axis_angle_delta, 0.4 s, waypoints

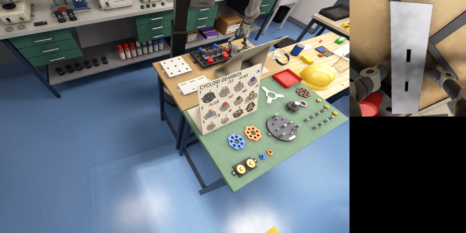R 366 -275 856, -9 -8 -99, 92 -38 -5, 67, tips 0 -47 176, 30 124 157, 0 43 178, -30 125 157. Base. Camera -296 -1387 1588, 9 53 -84, 99 -10 4

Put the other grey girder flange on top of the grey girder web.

position: 0.0 0.0 -0.2; rotation: -0.17 -0.98 0.11 0.2; gripper: 6.7; thumb: 0.0 0.0 0.0; index: 0.0 0.1 0.0; middle: 0.0 0.0 0.0; ring: 0.0 -0.1 0.1
base: 0.0 0.0 0.0
